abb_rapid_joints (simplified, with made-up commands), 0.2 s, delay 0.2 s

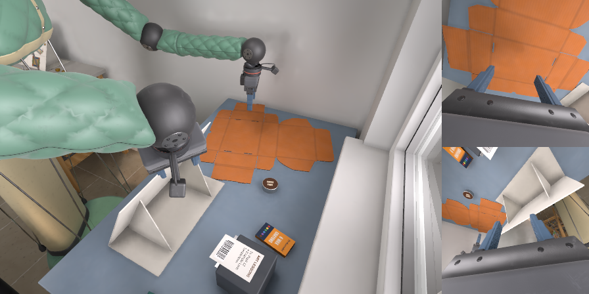R joints 93 76 -119 112 -71 55 -90, 607 -422 322, -7 45 -89, -93 -36 -11, 60. L joints 38 20 -45 79 40 -95 22, 835 115 153, 0 -2 -100, -25 -97 2, 85. Torso joints 926. Base. Camera 696 -820 700, 0 77 -64, 100 -4 -4
T_ROB_R: MoveAbsJ [92.8,76.2,-118.9,112.0,-71.1,55.1,-89.6], v10, fine, tool0;
T_ROB_R: g_MoveTo 60.3;
T_ROB_L: MoveAbsJ [38.2,19.8,-45.3,79.1,39.8,-94.9,22.2], v10, fine, tool0;
T_ROB_L: g_MoveTo 85.0;
Set_torso [926.4];
Set_base [0.0,0.0,0.0];

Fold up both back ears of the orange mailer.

T_ROB_R: MoveAbsJ [90.8,75.0,-119.7,107.9,-54.1,47.9,-69.2], v100, fine, tool0;
T_ROB_L: MoveAbsJ [39.7,20.0,-44.4,73.6,41.1,-92.3,18.0], v150, fine, tool0;
T_ROB_L: g_MoveTo 78.0;
Set_base [0.1,0.0,0.0];
